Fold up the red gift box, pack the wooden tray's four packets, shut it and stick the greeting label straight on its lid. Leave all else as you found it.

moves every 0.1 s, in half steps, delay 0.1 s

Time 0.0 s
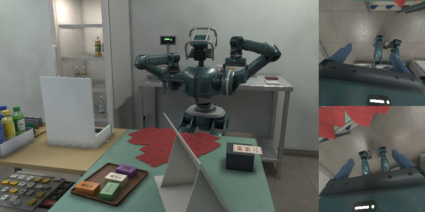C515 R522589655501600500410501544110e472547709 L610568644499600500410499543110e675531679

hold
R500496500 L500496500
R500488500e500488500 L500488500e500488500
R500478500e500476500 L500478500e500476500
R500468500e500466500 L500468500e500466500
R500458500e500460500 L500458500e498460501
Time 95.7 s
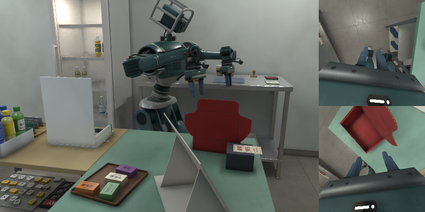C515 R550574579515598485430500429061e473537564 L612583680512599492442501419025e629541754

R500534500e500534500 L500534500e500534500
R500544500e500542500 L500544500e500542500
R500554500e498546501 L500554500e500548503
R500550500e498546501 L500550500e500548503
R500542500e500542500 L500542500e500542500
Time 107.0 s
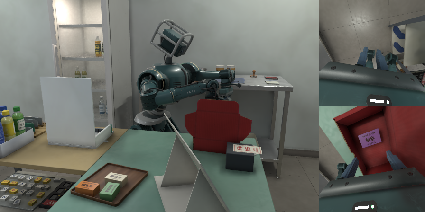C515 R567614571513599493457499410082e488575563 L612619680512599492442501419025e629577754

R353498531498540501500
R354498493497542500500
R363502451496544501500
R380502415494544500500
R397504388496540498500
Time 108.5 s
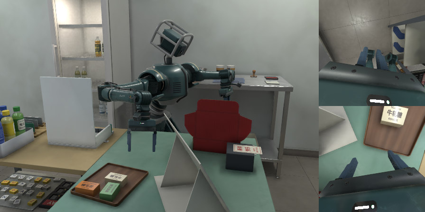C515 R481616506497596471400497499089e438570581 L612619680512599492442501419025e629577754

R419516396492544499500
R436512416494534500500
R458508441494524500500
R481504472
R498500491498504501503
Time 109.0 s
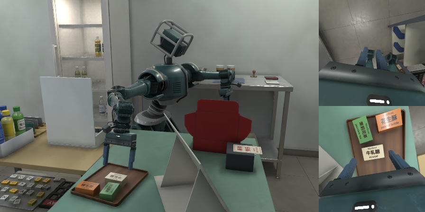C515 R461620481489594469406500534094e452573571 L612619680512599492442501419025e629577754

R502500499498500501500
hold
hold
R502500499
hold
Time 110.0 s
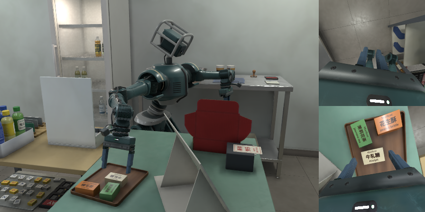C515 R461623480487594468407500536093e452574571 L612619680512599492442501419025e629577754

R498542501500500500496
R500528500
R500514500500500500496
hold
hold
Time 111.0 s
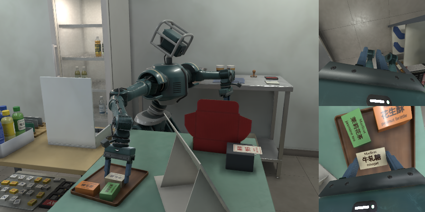C515 R461633480488594468407500536074e453575571 L612619680512599492442501419025e629577754

R499500498
R500500500500500500496
R500500500500500500506
hold
R500500500500500500506
hold
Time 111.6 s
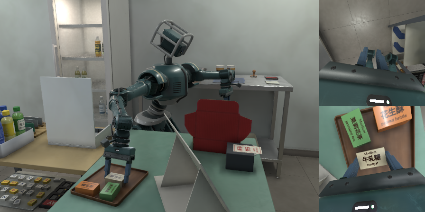C515 R460633480488594468407500536072e453575571 L612619680512599492442501419025e629577754

R500496500
R500478500
R503456500
R513428512500494500500
R529410531500488500500
R549414558500478500500
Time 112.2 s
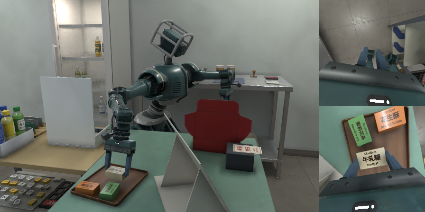C515 R462623482488594468406500534072e451574572 L612619680512599492442501419025e629577754

R569428581500466500500
R580438597500462500500e448490534
R585442606502462499500e461498528
R589446611502462499500e474502519
R589450613503462500500
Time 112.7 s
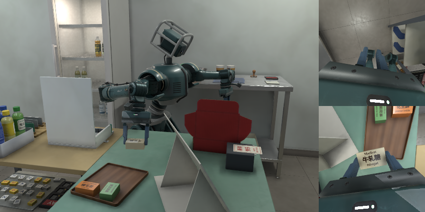C515 R480603504498593465400500505072e438570581 L612619680512599492442501419025e629577754

R589452616503462500500
R589452616504464499500
R590452615504464499500
R593454615502462499500
R595460614502460499500
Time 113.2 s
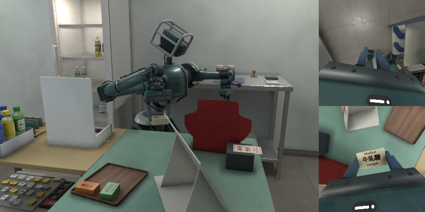C515 R505589535510594467404500471072e438570581 L612619680512599492442501419025e629577754

R596464613503460500500
R604474609503458500500
R610488604503454500500e597486454
R617514587503450500500e592490460
R620542566502448499500e587500470
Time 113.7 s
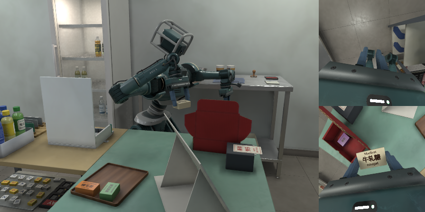C515 R532581565521594473423499437072e457568569 L612619680512599492442501419025e629577754

R612576533502450499500e567518480
R598600501504456499500e546532487
R585612483504460499500e533534493
R578616478502464499500
R555612484500476497500
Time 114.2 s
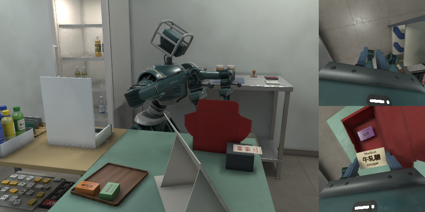C515 R560601571530594486457500410072e474573564 L612619680512599492442501419025e629577754

R528608492500488497500
R510598497500494500500
R503586500
R500560500
R500534500
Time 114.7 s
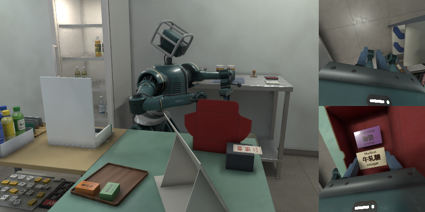C515 R568629569532594489468500405072e477582564 L612619680512599492442501419025e629577754

R500514500
hold
hold
R498502501502500499510
hold
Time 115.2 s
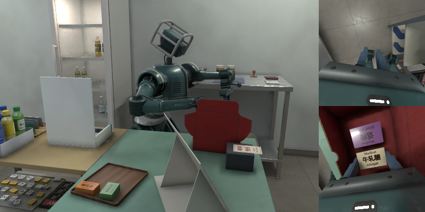C515 R568633569532594489468500405072e476583564 L612619680512599492442501419025e629577754

hold
hold
R502490499
R502470499
R500442500
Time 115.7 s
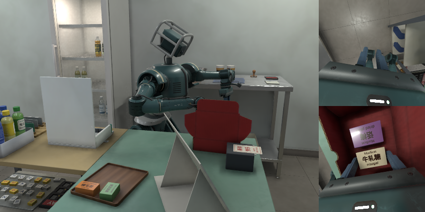C515 R568633569533594489468500405082e476583564 L612619680512599492442501419025e629577754

R497412500
R484392503498504501500e500462497
R455382515497514500500e477456501
R426378521495524497500e457458505
R409380520493528495500e448464513
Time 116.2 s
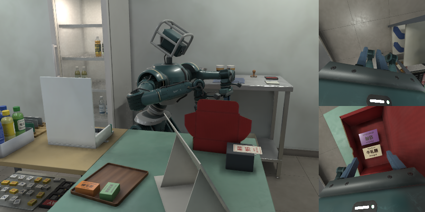C515 R563608570532594487463500407082e474575564 L612619680512599492442501419025e629577754

R398396500492532497500e435470519
R385428461493540498500
R380462427495544497500
R383496400493542495500
R390522386493540498500
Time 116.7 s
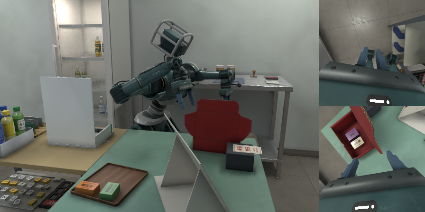C515 R534584565529591470435496424082e453569571 L612619680512599492442501419025e629577754

R400536380493538498500
R407544379495536497500e438504550
R410550377495534497500e459506538
R413554374493534498500
R415554376493534498500
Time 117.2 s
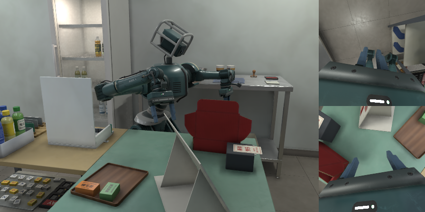C515 R506594532519588457412496452082e432570586 L612619680512599492442501419025e629577754

R416552377493534498497
R416552377493536498497
R417552379492536497496
R419550377490536498500
R420546379492538499496
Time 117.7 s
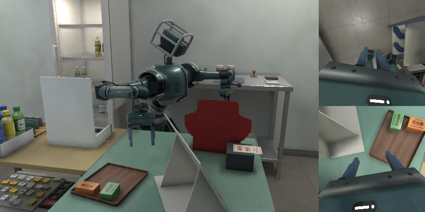C515 R482607499506585448401497484077e433569585 L612619680512599492442501419025e629577754

R424542383492538497500
R429538392490538498496
R443530412492532499500
R463520435494522500500
R481510466497512500500
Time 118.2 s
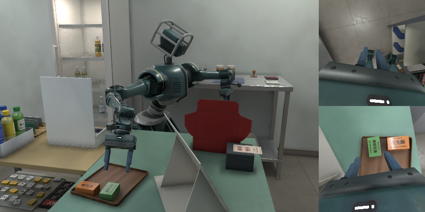C515 R462618469489582444402499518069e449573573 L612619680512599492442501419025e629577754

hold
hold
hold
hold
hold
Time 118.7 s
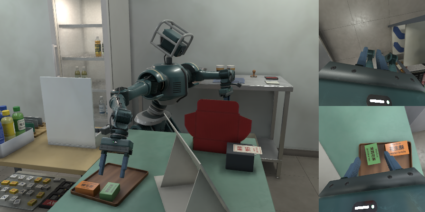C515 R459619465486581443403500524069e455574570 L612619680512599492442501419025e629577754

R502502499
hold
hold
R501502502500500500496
R501512502
R498524501
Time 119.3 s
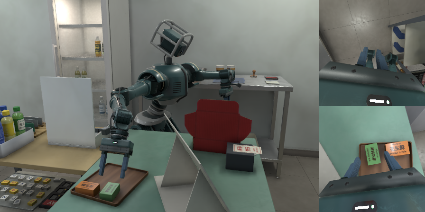C515 R459620465486581443403500523068e455574570 L612619680512599492442501419025e629577754

R499542498500500500496
R500554500
R500546500500500500496
R498530501
R498516501500500500496
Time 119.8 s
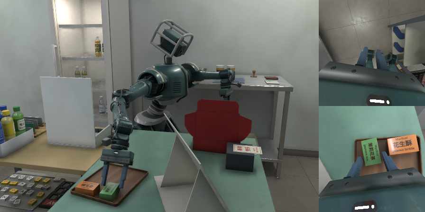C515 R459630465486581443403500524057e456577569 L612619680512599492442501419025e629577754

hold
hold
R500500500500500500496
hold
R500500500500500500496
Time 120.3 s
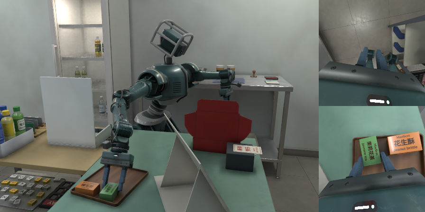C515 R459632465486581443403500524049e456577569 L612619680512599492442501419025e629577754

hold
R500500500500500500496
hold
R500500500500500500496
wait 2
R500478500
R503454503
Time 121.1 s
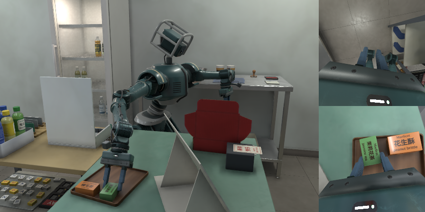C515 R459632465486581443403500524046e456577569 L612619680512599492442501419025e629577754

R510426515
R523410533
R539416561503502500500
R553430584
R565434597504502502500
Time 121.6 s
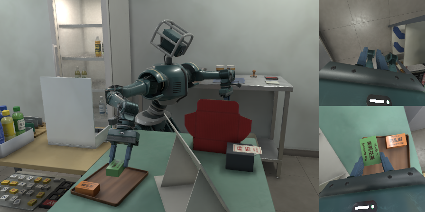C515 R466612475486582444403499524046e447572574 L612619680512599492442501419025e629577754

R571432605506502500500
R580432606
R587434602504502499500
R599436591503502497500
R610440582502500496500
